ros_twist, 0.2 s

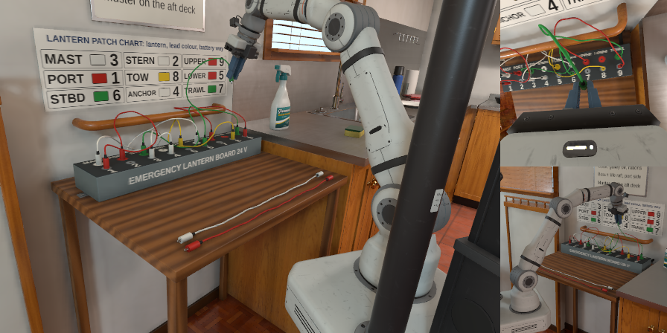R 700 172 308, 28 24 -93, 43 -90 -11, 13. Base. Camera -376 521 392, 87 -35 -33, -35 -93 6

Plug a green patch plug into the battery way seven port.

twist: {linear: {x: 0.046, y: 0.080, z: -0.184}, angular: {x: 0.12, y: -0.65, z: 0.26}}
gripper: {position: 0.006}
cmd_vel: {linear: {x: 0.000, y: 0.000}, angular: {z: 0.00}}
